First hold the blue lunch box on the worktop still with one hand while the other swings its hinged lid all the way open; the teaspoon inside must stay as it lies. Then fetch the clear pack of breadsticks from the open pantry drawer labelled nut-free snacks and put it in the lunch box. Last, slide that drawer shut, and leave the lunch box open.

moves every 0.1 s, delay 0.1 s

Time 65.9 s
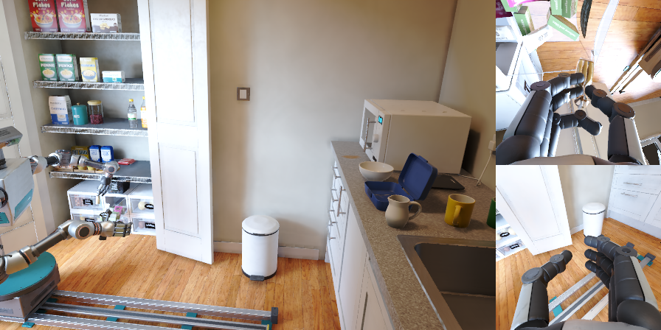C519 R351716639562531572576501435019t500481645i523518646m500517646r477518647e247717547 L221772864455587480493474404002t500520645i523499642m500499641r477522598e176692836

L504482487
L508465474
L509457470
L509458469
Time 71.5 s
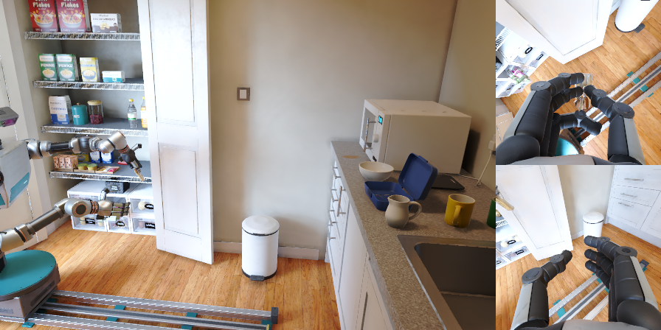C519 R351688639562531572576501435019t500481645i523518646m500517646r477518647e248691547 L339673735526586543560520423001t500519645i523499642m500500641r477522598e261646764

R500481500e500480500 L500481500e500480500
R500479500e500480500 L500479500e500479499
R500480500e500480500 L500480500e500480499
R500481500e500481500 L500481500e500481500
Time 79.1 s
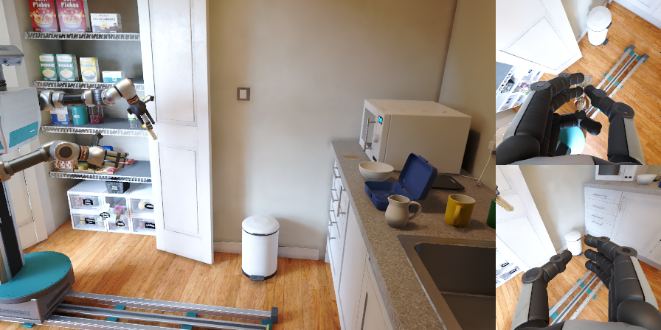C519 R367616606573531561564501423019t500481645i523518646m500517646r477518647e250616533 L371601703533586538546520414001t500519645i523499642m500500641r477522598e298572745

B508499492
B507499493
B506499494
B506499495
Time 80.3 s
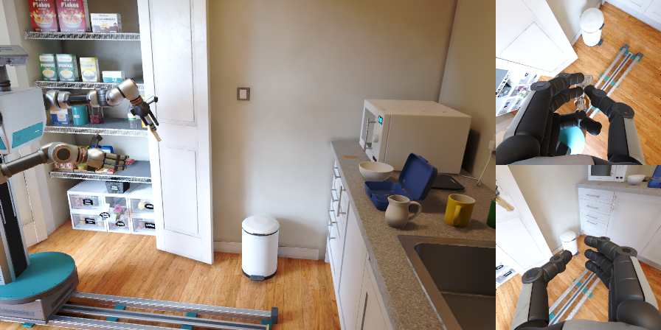C519 R370616597576531558560501420019t500481645i523518646m500517646r477518647e250617529 L378601694535586537542520412001t500519645i523499642m500500641r477522598e307572739

B507499493
B508499492
B509499492
B510499491
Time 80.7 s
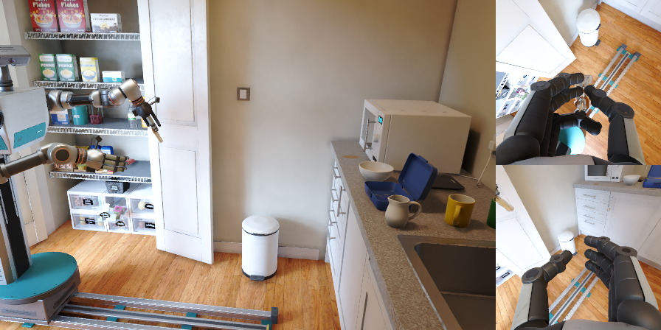C519 R371616593577531556559501419019t500481645i523518646m500517646r477518647e250617528 L382601690535586536540520411001t500519645i523499642m500500641r477522598e312572737

B510498491
B510499491
B510500491
B509499490
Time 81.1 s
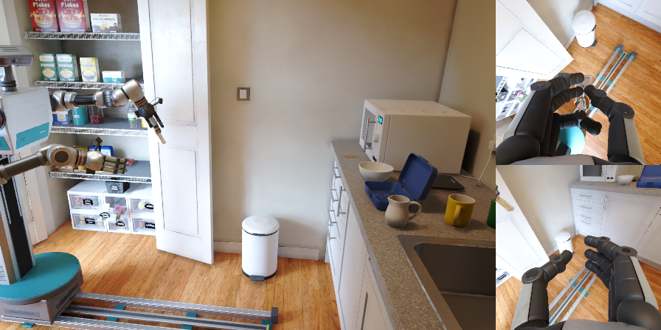C519 R374617588578531554556501417019t500481645i523518646m500517646r477518647e250617526 L387601684536586535538521410001t500519645i523499642m500500641r477522598e318572733

B509499491
B508499492
B507499493
B506500494
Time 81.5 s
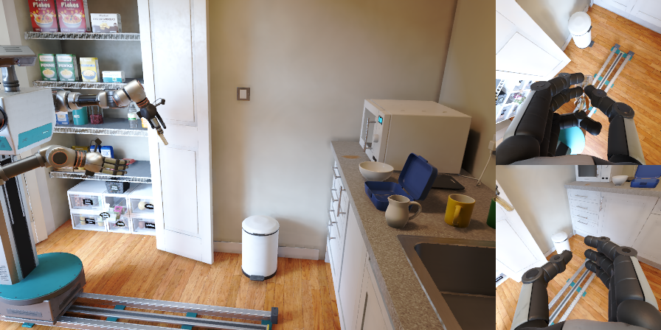C519 R375617583580531552554501416019t500481645i523518646m500517646r477518647e250616524 L391601679537586534535520409001t500519645i523499642m500500641r477522598e323572729

B505500496
B504500497
hold
hold
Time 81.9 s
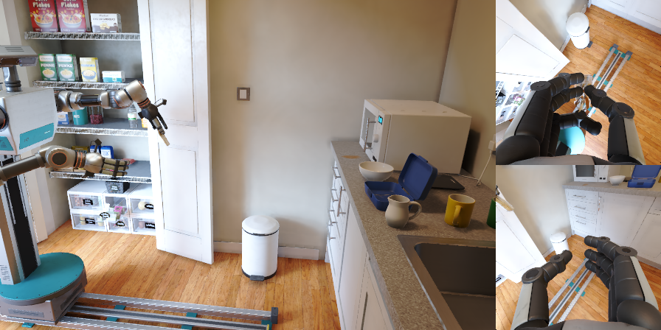C519 R376616581580531551553501415019t500481645i523518646m500517646r477518647e250616524 L393601677538586533534520408001t500519645i523499642m500500641r477522598e327572727

B501500499
B503500497
B504500496
B506500495
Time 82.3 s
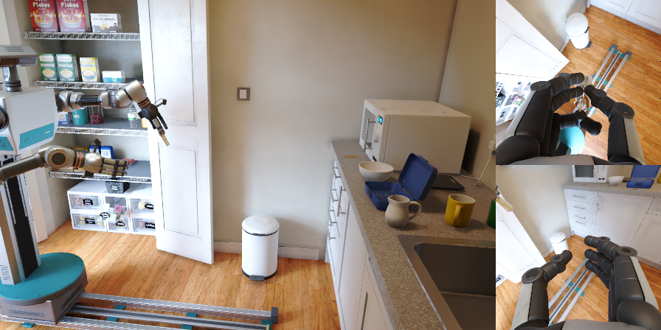C519 R376616580581531550553501415019t500481645i523518646m500517646r477518647e250616523 L394601676538586533534520408001t500519645i523499642m500500641r477522598e327572727

B507499494
B508499492
B509500492
B509500491
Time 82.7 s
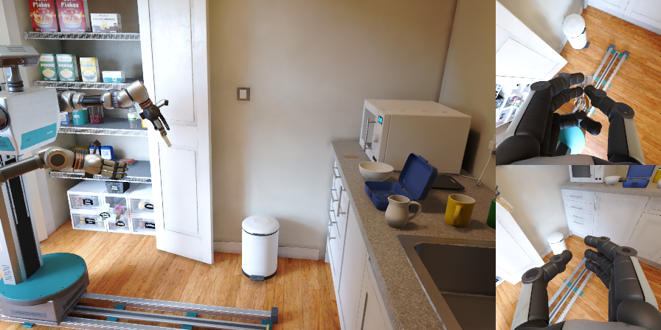C519 R378616576582531549551501414019t500481645i523518646m500517646r477518647e250617522 L397601671539586532532520407001t500519645i523499642m500500641r477522598e331572724

B510500491
B510500491
B510500491
B510500490
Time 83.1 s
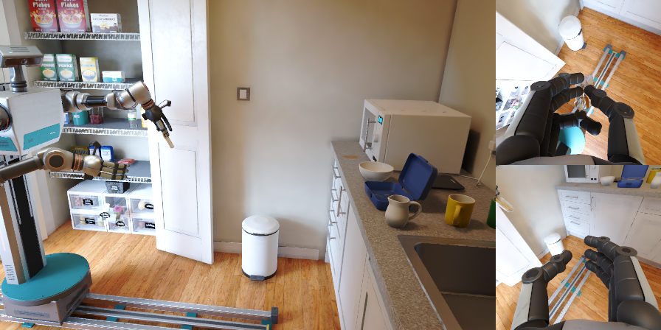C519 R379616571583531546548501413019t500481645i523518646m500517646r477518647e251616521 L402601666539586531529520407001t500519645i523499642m500500641r477522598e337572720

B509500491
B508500492
B507500493
B507500494
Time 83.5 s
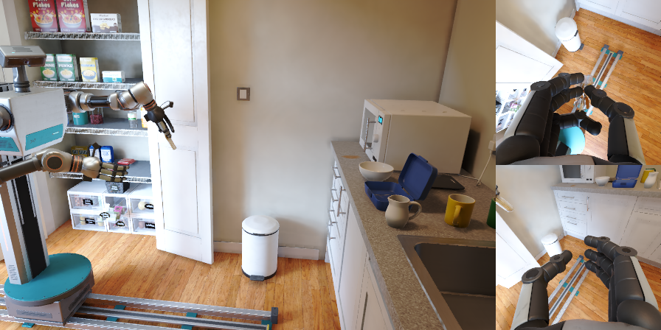C519 R381616566584531544546501411019t500481645i523518646m500517646r477518647e250617519 L405601660540586530527520406001t500519645i523499642m500500641r477522598e342572717

B505500495
B504501497
B502500498
hold
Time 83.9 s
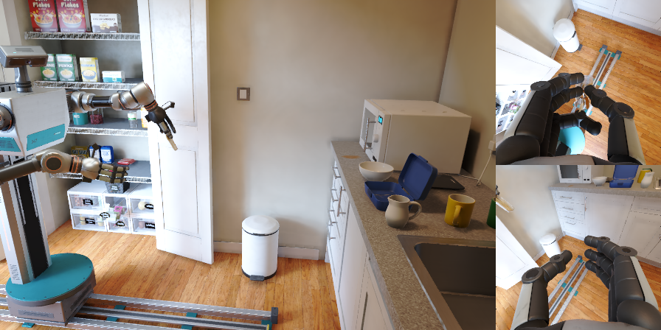C519 R381617564585531543545501411019t500481645i523518646m500517646r477518647e250617519 L407601658541586530526520406001t500519645i523499642m500500641r477522598e346572715

B501500499
B502501498
B504501497
B506500495
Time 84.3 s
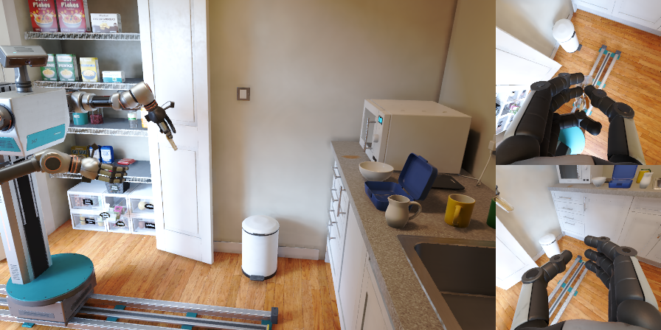C519 R381616563585531542544501410019t500481645i523518646m500517646r477518647e250616519 L408601657541586529525520405001t500519645i523499642m500500641r477522598e346572714

B507500494
B507500493
B508500492
B509501491
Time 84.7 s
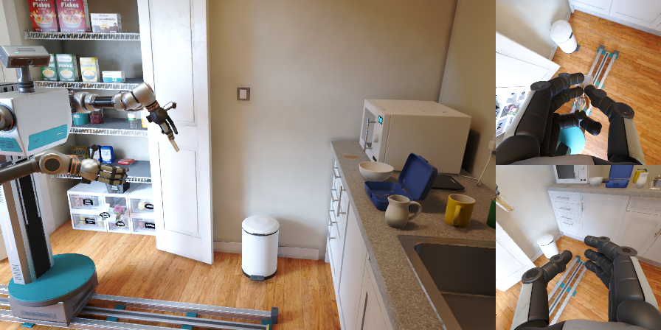C519 R382617560586531541543501410019t500481645i523518646m500517646r477518647e251617518 L411601653541586529523520405001t500519645i523499642m500500641r477522598e350572711

B510501491
B510501490
B510501490
B510501491
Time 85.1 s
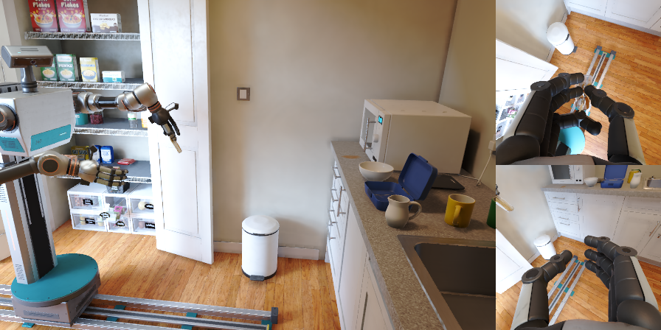C519 R384617555587531538540501408019t500481645i523518646m500517646r477518647e250616517 L415601647542586527520520404001t500519645i523499642m500500641r477522598e355572708

B510501492
B509501492
B508501492
B506501493
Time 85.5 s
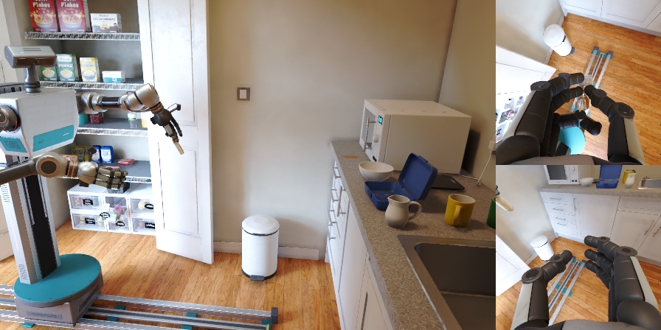C519 R385617551588531536538501407019t500481645i523518646m500517646r477518647e251616516 L418601642543586526518520404001t500519645i523499642m500500641r477522598e361572704

B505501495
B504500496
B503500497
hold
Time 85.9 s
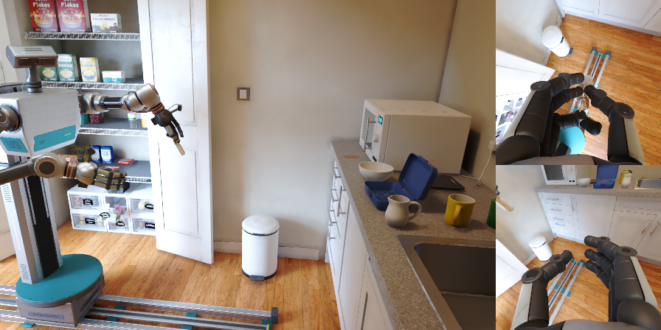C519 R385616548588531535536501407019t500481645i523518646m500517646r477518647e250616515 L420601639543586526516520403001t500519645i523499642m500500641r477522598e364572701

B501500499
B502500499
B503501497
B504501496
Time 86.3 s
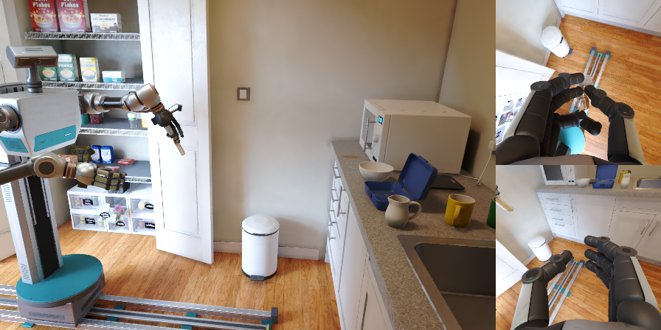C519 R385616547589531534536501407019t500481645i523518646m500517646r477518647e250616515 L420601638544586525516520403001t500519645i523499642m500500641r477522598e365572701

B506501494
B507501493
B508501492
B509501492
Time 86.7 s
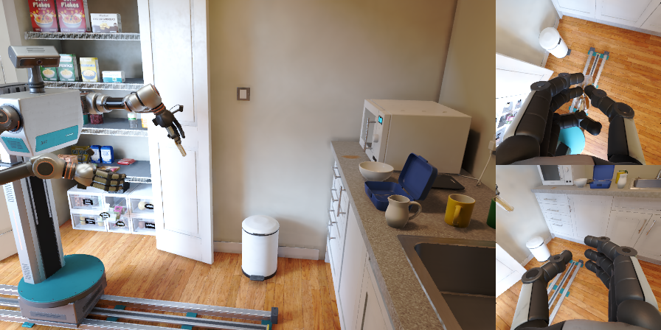C519 R385616544589531533534501406019t500481645i523518646m500517646r477518647e250617515 L422601634544586525514520403001t500519645i523499642m500500641r477522598e367572698

B510502491
B510502491
B509501491
B509502491
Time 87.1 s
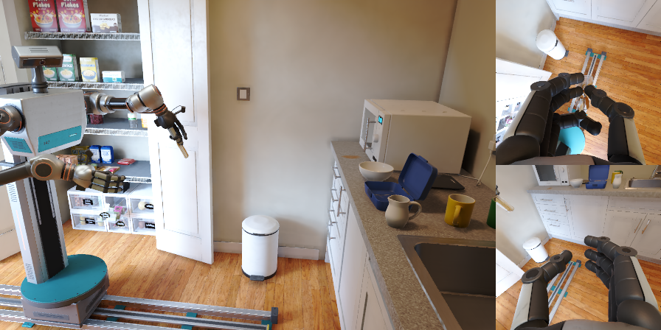C519 R387616540590531530531501405019t500481645i523518646m500517646r477518647e250617514 L426601629544586523512520403001t500519645i523499642m500500641r477522598e373572694

B509502491
B509502491
B508502492
B507501493
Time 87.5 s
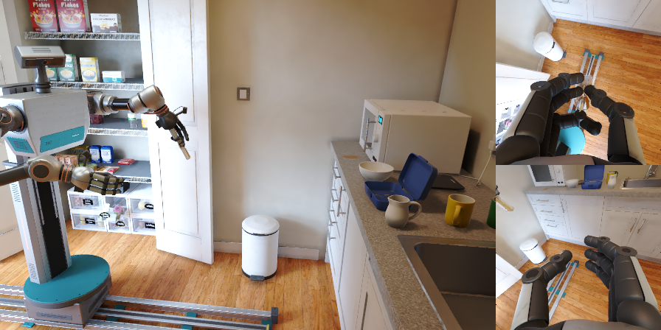C519 R387616536591531528529501404019t500481645i523518646m500517646r477518647e250616514 L429601623545586522509520403001t500519645i523499642m500500641r477522598e377572690

B506501494
B505501495
B503501497
hold
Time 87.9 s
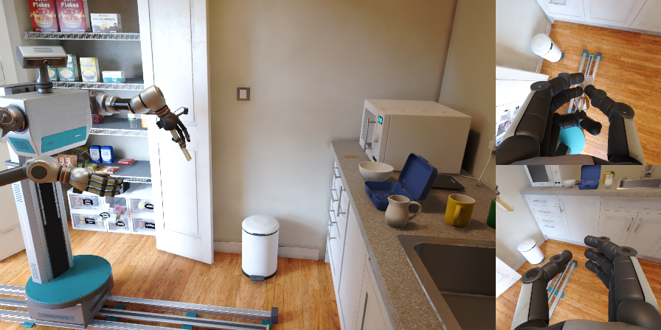C519 R387616533591531526527501404019t500481645i523518646m500517646r477518647e250617513 L430601620546586521507520402001t500519645i523499642m500500641r477522598e381572687

B501500499
B502500499
B503501497
B504501496
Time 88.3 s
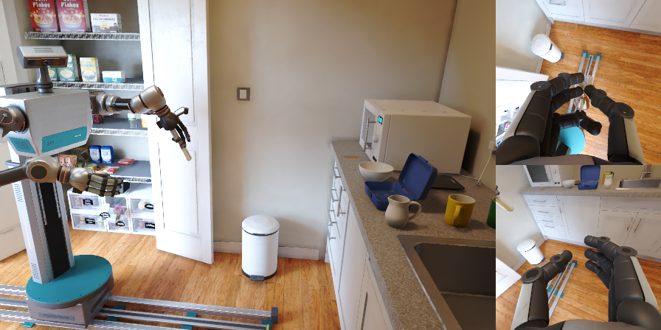C519 R387616532591531526527501404019t500481645i523518646m500517646r477518647e250616513 L431601619546586521507520402001t500519645i523499642m500500641r477522598e381572687

B506501494
B507502493
B508502492
B509502491
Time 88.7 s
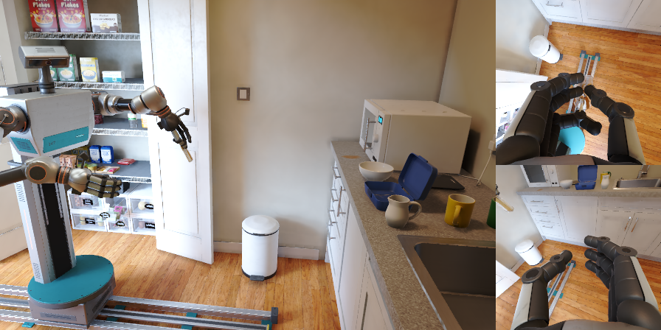C519 R387616530592531524525501403019t500481645i523518646m500517646r477518647e250617513 L433601616546586520505520402001t500519645i523499642m500500641r477522598e384572685

B509503491
B509503491
B509502491
B509502491
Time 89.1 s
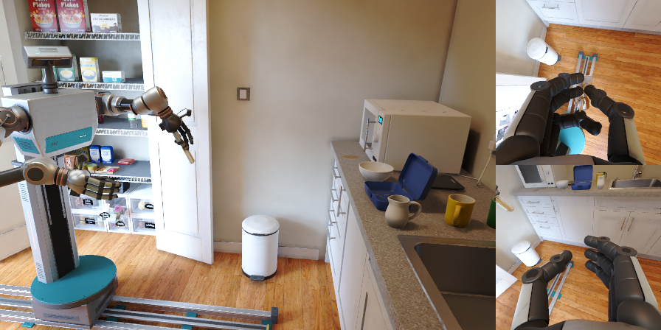C519 R388616526593531521522501402019t500481645i523518646m500517646r477518647e250617513 L435601610547586519502520402001t500519645i523499642m500500641r477522598e389572681

B508503492
B506502493
B505501495
B504501496
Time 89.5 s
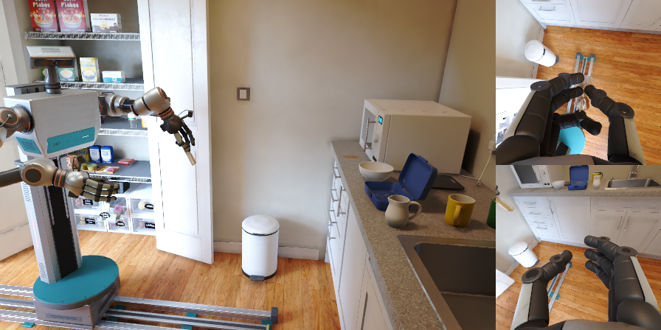C519 R388617522593531519520501402019t500481645i523518646m500517646r477518647e250617513 L438601606547586518500520402001t500519645i523499642m500500641r477522598e393572677

hold
B501501499
B505502499
B512504499
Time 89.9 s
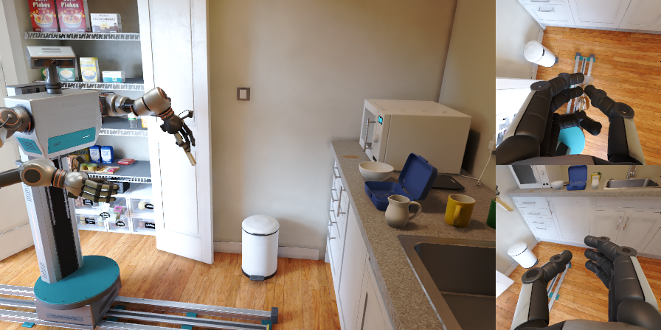C519 R388616521593531519519501402019t500481645i523518646m500517646r477518647e250617513 L438601605547586518499520402001t500519645i523499642m500500641r477522598e394572676

B521507499
B529509498
B536512498
B542514497
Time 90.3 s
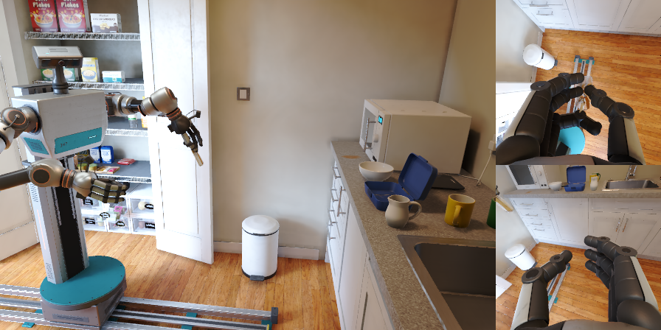C519 R398616519593531518519501402019t500481645i523518646m500517646r477518647e258617512 L448601602547586517499520402001t500519645i523499642m500500641r477522598e403572674

B548516497
B553518496
B558520496
B561521496
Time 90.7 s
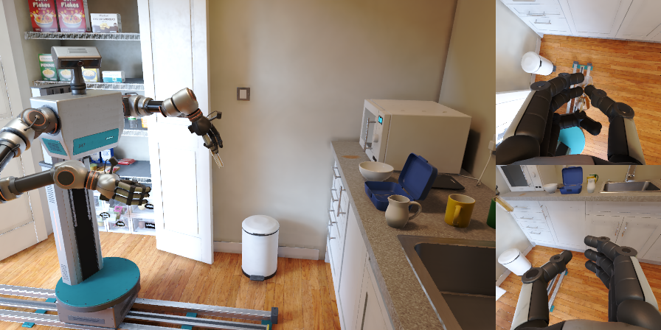C519 R419616515593531517518501402019t500481645i523518646m500517646r477518647e278617509 L471601598548586517498520402001t500519645i523499642m500500641r477522598e425572670

B563522496
B564523496
B565523496
B564523496
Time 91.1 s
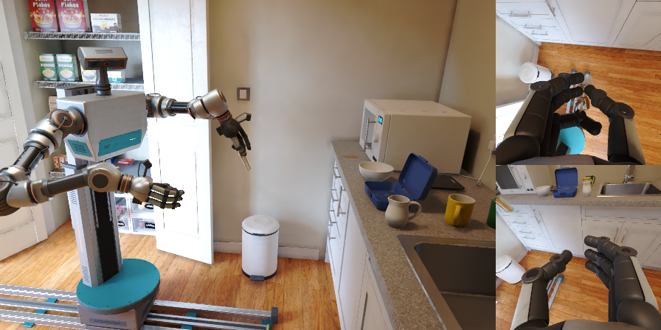C519 R447616510594531516517501401019t500481645i523518646m500517646r477518647e306617506 L500601592548586516497520402001t500519645i523499642m500500641r477522598e454572665

B562522496
B559521496
B555521496
B551519496
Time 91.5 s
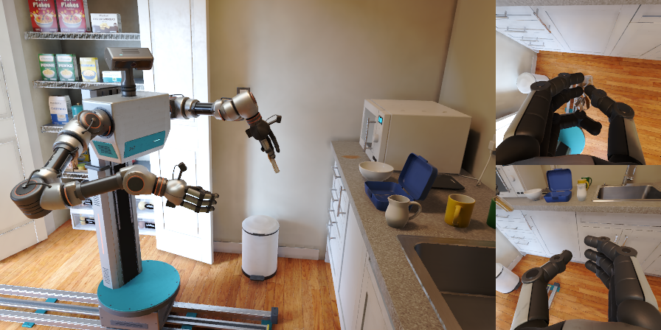C519 R475617505594531515515501401019t500481645i523518646m500517646r477518647e333616502 L528601586548586516495521402001t500519645i523499642m500500641r477522598e483572660

B546517497
B540515497
B533512498
B526510498
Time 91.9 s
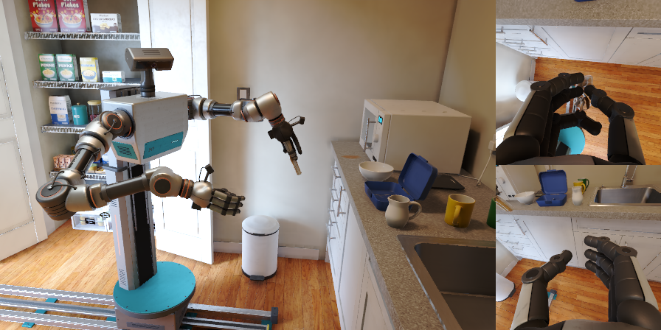C519 R494617501594531514514501401019t500481645i523518646m500517646r477518647e353617500 L548602582548587515494520402001t500519645i523499642m500500641r477522598e505572656

B518507499
B510504499
hold
hold
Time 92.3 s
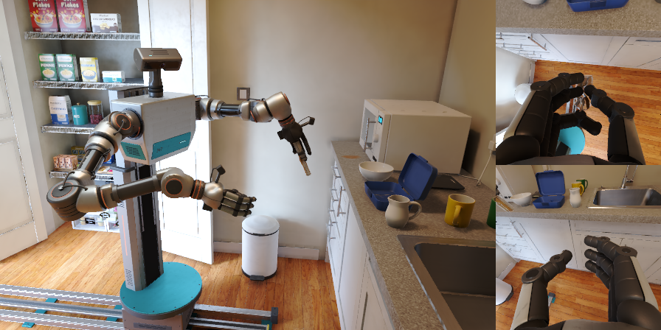C519 R501617500594531514514501401019t500481645i523518646m500517646r477518647e362616499 L555602581548587515494520402001t500519645i523499642m500500641r477522598e515572654

B500500500
B502501500
B503501500
B503501500
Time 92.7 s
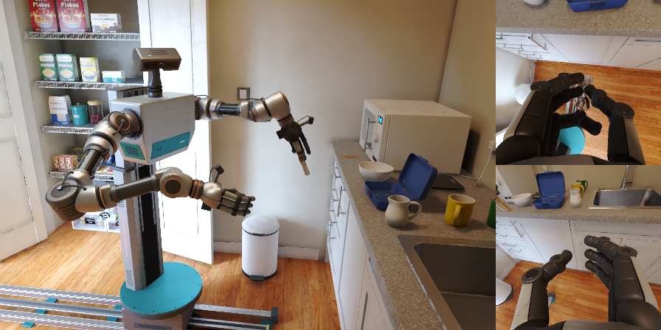C519 R500616500594531514514501401019t500481645i523518646m500517646r477518647e362616499 L555601581548586515494520402001t500519645i523499642m500500641r477522598e515572654

B504502500
B504502500
B505502500
B505502500
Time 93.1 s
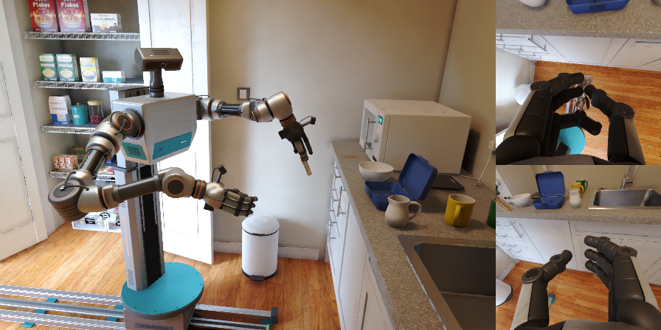C519 R502616500594531514514501401019t500481645i523518646m500517646r477518647e364617499 L557601581548586515494520402001t500519645i523499642m500500641r477522598e516572654

B505502499
B506502499
B507502500
B507503500
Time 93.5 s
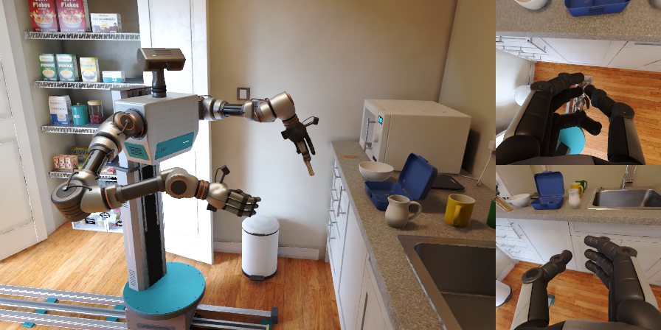C519 R505616499594531513514501401019t500481645i523518646m500517646r477518647e366617499 L559601580548586515494520402001t500519645i523499642m500500641r477522598e519572653

B507503499
B507503499
B508503500
B509503500
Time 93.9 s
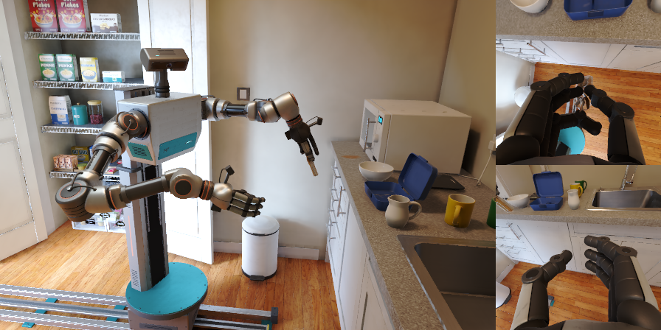C519 R508616499594531513514501401019t500481645i523518646m500517646r477518647e369616498 L563601579548586515494520402001t500519645i523499642m500500641r477522598e522572653

B509504499
B509503499
B509503499
B509504500
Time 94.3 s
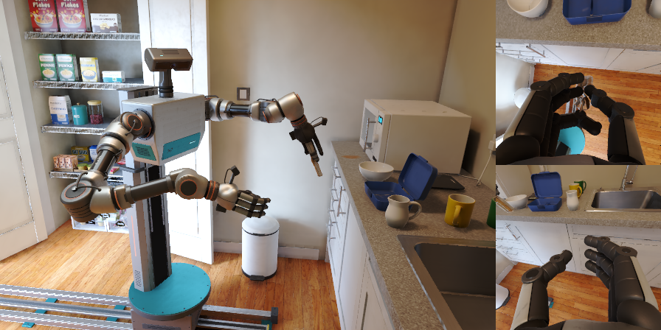C519 R512616498594531513513501401019t500481645i523518646m500517646r477518647e373617498 L567601578548586515494520402001t500519645i523499642m500500641r477522598e527572652

B509504500
B510504499
B510504499
B510504499
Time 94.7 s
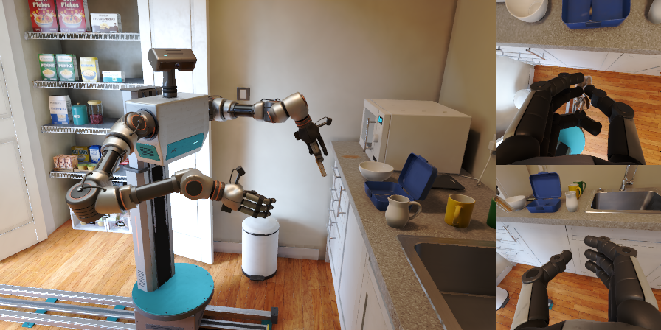C519 R516616497594531513513501401019t500481645i523518646m500517646r477518647e377617497 L571601578548586515493520402001t500519645i523499642m500500641r477522598e531572651

B510504499
B510504499
B510504500
B510504500
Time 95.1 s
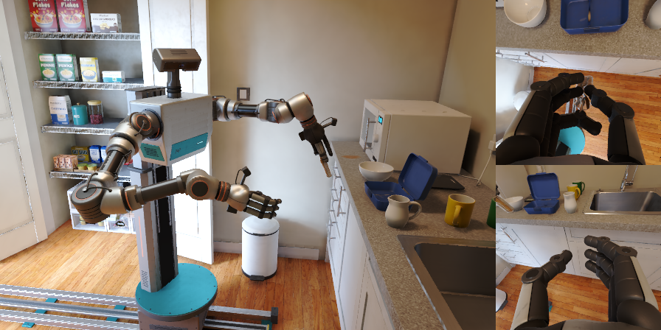C519 R521616496594531513513501401019t500481645i523518646m500517646r477518647e382617497 L576601577548586515493520402001t500519645i523499642m500500641r477522598e536572650

B510504499
B510504499
B509504499
B509504500
